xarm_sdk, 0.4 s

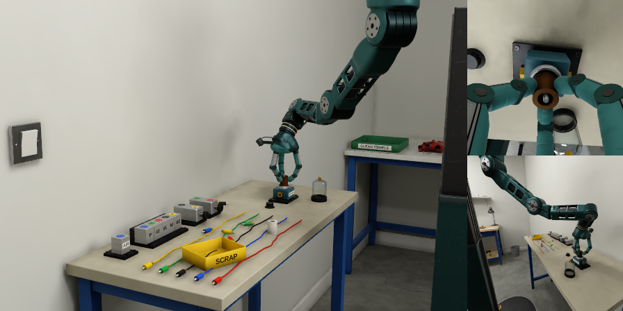R 454 -334 81, 0 0 -100, -50 -87 0, 23, tips 0 -19 152, 17 10 152, -18 10 151. Base. Camera -99 1541 519, 36 -91 -18, -93 -37 0
arm.set_servo_cartesian([453.5, -333.7, 80.5, 179.9, 0.1, -29.9])
arm.set_gripper_position(133)
arm.move_thumb(0.0, -19.1, 151.5)
arm.move_index(17.4, 10.1, 151.6)
arm.move_middle(-17.6, 10.1, 151.4)
base.move(0.0, 0.0, 0.0)

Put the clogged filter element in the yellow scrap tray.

arm.set_servo_cartesian([453.7, -331.6, 125.6, 180.0, -0.2, -44.8])
arm.set_gripper_position(47)
arm.move_thumb(0.0, -12.1, 148.9)
arm.move_index(7.0, 4.1, 147.1)
arm.move_middle(-8.7, 5.2, 147.5)
